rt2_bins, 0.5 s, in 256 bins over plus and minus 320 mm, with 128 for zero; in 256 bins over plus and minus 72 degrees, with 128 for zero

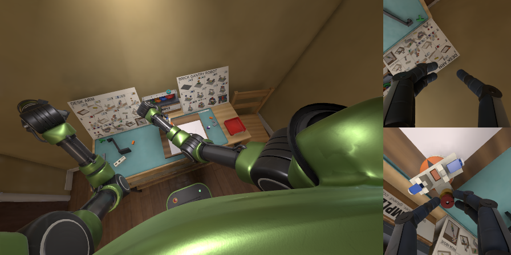R 632 31 115, -2 1 -100, -79 62 2, 25, tips 0 -22 144, 12 19 146, -12 22 146. L 634 445 422, 63 21 -75, 40 74 54, 36, tips 0 27 145, 12 -26 146, -12 -26 146. Base. Camera 98 -20 891, 47 -17 -87, -33 -94 0

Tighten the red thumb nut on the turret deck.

0 128 128 127 128 128 194 209 128 127 128 128 126 128 128 126 128 128 128 128 128 128 128 182 128 128 128 128 128 128 128 128 128 128 128 128
